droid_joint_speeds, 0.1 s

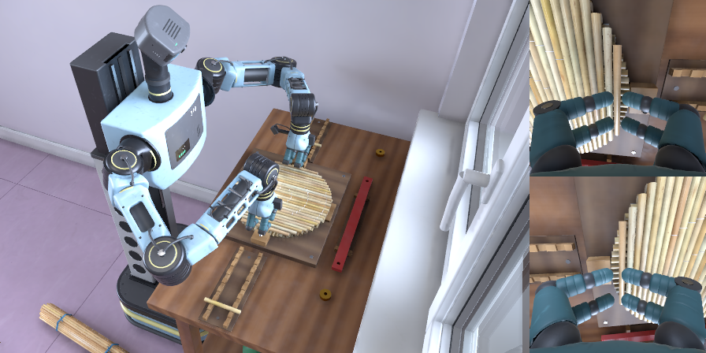R joints 74 42 -67 118 86 -101 -16, 402 -108 43, 0 8 -100, 0 100 8, 8, tips 19 -12 109, 19 12 109, -19 12 109, -19 -12 109. L joints 68 53 -62 121 85 -100 -25, 403 167 29, 0 -9 -100, 0 100 -9, 8, tips 19 12 109, 19 -12 109, -19 -12 108, -19 12 109. Torso joints 543. Base. Camera 711 -888 1048, -26 66 -70, 93 37 1

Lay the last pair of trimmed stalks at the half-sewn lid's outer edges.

[-0.08, 0.70, 0.18, 0.18, 0.15, -0.06, -0.49, 0.93, 0.000, 0.000, 0.000, 0.000, 0.000, 0.000, 0.000, 0.000, 0.000, 0.000, 0.000, 0.000, 0.15, 0.23, 0.17, -0.04, 0.27, -0.26, -0.29, 0.92, 0.000, 0.000, 0.000, 0.000, 0.000, 0.000, 0.000, 0.000, 0.000, 0.000, 0.000, 0.000, 0.000, 0.000, 0.000, 0.00]
